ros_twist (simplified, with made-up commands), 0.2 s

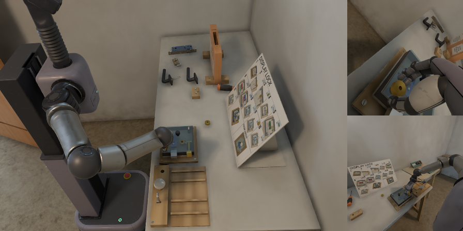R 394 -118 864, 0 0 -100, 0 100 0, 29, tips 13 19 104, 20 60 105, 6 61 105, -8 35 49. Base. Camera 525 -853 1778, -8 71 -70, 100 2 -9

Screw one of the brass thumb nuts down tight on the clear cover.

twist: {linear: {x: 0.000, y: -0.003, z: 0.000}, angular: {x: -0.01, y: -0.01, z: 1.97}}
gripper: {position: 0.030}
thumb: {thumb_x: 0.000, thumb_y: 0.000, thumb_z: 0.000}
index: {index_x: 0.000, index_y: 0.005, index_z: 0.000}
middle: {middle_x: 0.000, middle_y: 0.000, middle_z: 0.000}
ring: {ring_x: 0.000, ring_y: -0.005, ring_z: 0.017}
cmd_vel: {linear: {x: 0.000, y: 0.000}, angular: {z: 0.00}}
